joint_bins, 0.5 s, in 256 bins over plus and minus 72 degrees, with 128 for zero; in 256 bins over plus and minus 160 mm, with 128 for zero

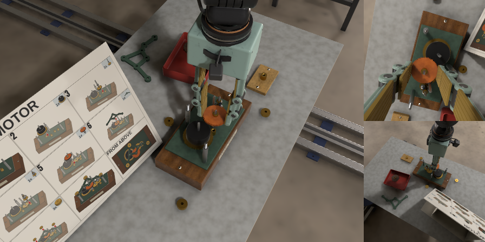R joints -25 47 88 0 46 17, 817 374 143, 0 0 -100, 14 -99 0, 54. Torso joints 155. Camera 1309 573 834, -50 -30 -81, -51 86 0

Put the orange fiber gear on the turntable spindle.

128 128 128 128 127 128 69 128
